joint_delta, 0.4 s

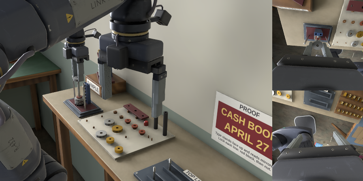R joints -5 -24 1 103 -20 102 3, 232 -306 300, 0 0 -100, 0 -100 0, 110. L joints -6 37 0 72 -21 74 -6, 558 209 122, 0 0 -100, -32 -95 0, 35. Torso joints 489. Camera -198 -657 567, 72 56 -41, 62 -79 0

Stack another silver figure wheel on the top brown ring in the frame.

R500501500500500500500500 L514524494537495437506490
